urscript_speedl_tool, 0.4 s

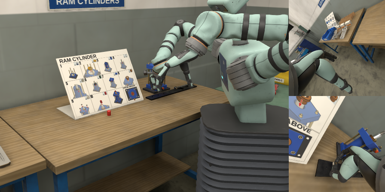R 54 524 1614, 0 100 0, -17 0 99, 3, tips 15 27 90, 17 49 92, 5 37 54. L 92 267 854, 0 100 0, 96 0 26, 81, tips 13 10 103, 18 -89 104, 3 -90 105. Base. Camera 576, 0 33 94, 100 -1 0

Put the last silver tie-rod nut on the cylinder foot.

speedl(in_tool([-0.017, 0.038, -0.110, 0.00, 0.00, 0.47]), a=5) # right
rq_move(255) # right
set_thumb([0.000, 0.000, 0.000]) # right
set_index([0.000, 0.000, 0.000]) # right
set_middle([0.000, 0.000, 0.000]) # right
speedl(in_tool([0.000, 0.000, 0.000, 0.00, 0.00, 0.00]), a=5) # left
rq_move(0) # left
set_thumb([0.000, 0.000, 0.000]) # left
set_index([0.000, 0.000, 0.000]) # left
set_middle([0.000, 0.000, 0.000]) # left
set_base([0.000, 0.000, 0.000])
